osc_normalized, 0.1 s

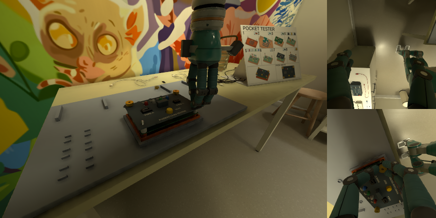R 358 -255 72, -4 1 -100, -93 37 4, 7, tips 0 -13 144, 12 10 145, -12 12 146. L 338 506 386, 0 0 -100, 0 -100 0, 126, tips 0 75 145, 12 -74 147, -12 -74 147. Base. Head -31 31. Camera 174 -47 204, 73 -44 -51, -52 -86 0

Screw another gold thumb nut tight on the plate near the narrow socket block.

[-0.001, -0.004, 0.000, 0.000, -0.001, -0.082, 1.00, 0.000, 0.000, 0.000, 0.000, 0.008, 0.008, 0.000, -0.010, -0.009, 0.000, 0.000, 0.000, 0.000, 0.000, 0.000, -1.00, 0.000, 0.000, 0.000, 0.000, 0.000, 0.000, 0.000, 0.000, 0.000, 0.000, 0.000, 0.000, 0.000, 0.000]
